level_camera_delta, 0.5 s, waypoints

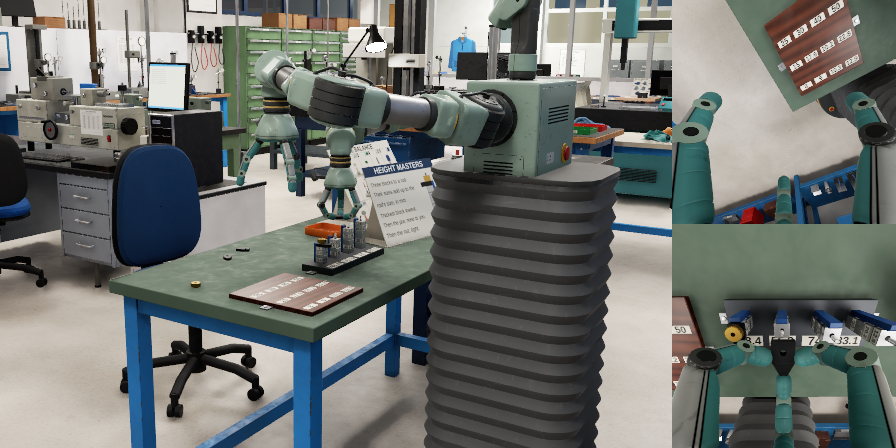R 15 459 2150, 0 100 0, 89 0 46, 26, tips 0 -22 133, 18 10 133, -17 9 132. L -128 278 1704, 0 100 0, 54 0 84, 142, tips 0 82 147, 71 -41 147, -71 -41 147. Base. Camera 582, 0 22 98, 100 -1 0

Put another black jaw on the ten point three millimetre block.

R500534498500501501485t500503498i496496497m501499500 L500500500 B500500500
